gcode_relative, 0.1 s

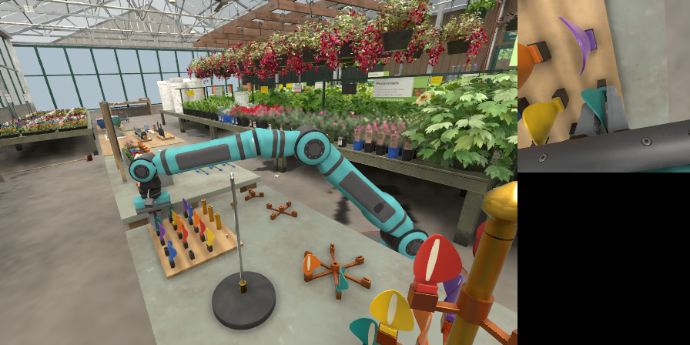R 712 -726 50, 4 -2 -100, 93 -36 4, 9. Base. Camera 1072 18 509, -75 -56 -35, -58 81 -5

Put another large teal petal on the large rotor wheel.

G91 G1 X0.0 Y0.0 Z0.0 A0.0 B0.0 C0.0 S0.0
